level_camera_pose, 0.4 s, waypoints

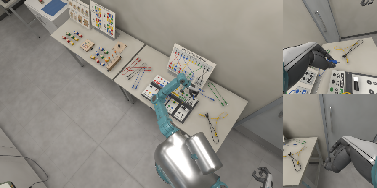R 618 1328 -37, -37 70 61, 85 0 52, 9, tips 17 30 106, 18 64 108, 6 44 74. L 271 1319 526, 2 95 -30, -100 4 6, 0, tips 15 -38 126, 17 -59 127, 6 -45 63. Base. Camera 2387, -12 91 39, 99 13 0
R655832241463570561585500552009t500500500i500500500m500500500 L568830382502595470400504506000t500500500i500500500m500500500 B500500500

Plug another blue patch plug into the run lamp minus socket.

R654832241463570561585500552009i500500499m499500500 L547844379507599509404504527000t502481494i502519493m500500501
